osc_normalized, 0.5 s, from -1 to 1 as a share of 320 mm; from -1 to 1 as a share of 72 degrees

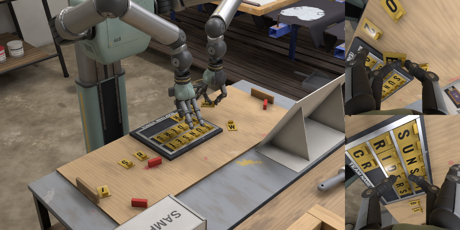R 468 -8 96, 4 -1 -100, 96 -27 4, 26, tips 0 -23 145, 23 100 131, 0 21 146, -23 102 129. L 454 168 88, -4 -2 -100, 80 60 -4, 3, tips 0 12 144, 23 -79 144, 0 -8 145, -23 -84 143. Base. Camera 1558 -1018 987, -65 57 -51, 67 74 -3

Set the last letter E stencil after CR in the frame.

[0.266, -0.181, 0.019, 0.016, 0.029, -0.273, 0.58, 0.000, 0.000, 0.000, 0.000, 0.000, 0.000, 0.000, 0.000, 0.000, 0.000, 0.000, 0.000, -0.123, -0.383, -0.010, -0.003, -0.005, -0.368, 1.00, 0.000, 0.000, 0.000, 0.000, 0.000, 0.000, 0.000, 0.000, 0.000, 0.000, 0.000, 0.000, 0.000, 0.000, 0.000]
